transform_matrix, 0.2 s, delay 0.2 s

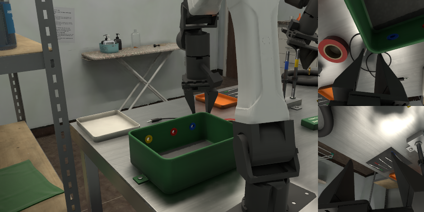R 335 -298 119, 40 1 -92, -65 71 -27, 75. L 324 175 46, -1 -3 -100, 61 80 -3, 27. Camera -164 667 313, 76 -57 -32, -61 -79 -3
right matrix: -0.652 -0.647 0.395 0.335 -0.701 0.713 0.009 -0.298 -0.287 -0.271 -0.919 0.119; gripper: 0.075
left matrix: -0.795 0.606 -0.013 0.324 0.606 0.795 -0.026 0.175 -0.005 -0.028 -1.000 0.046; gripper: 0.027

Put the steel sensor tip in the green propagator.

left matrix: -0.732 0.682 -0.012 0.324 0.682 0.731 -0.009 0.167 0.003 -0.015 -1.000 0.037
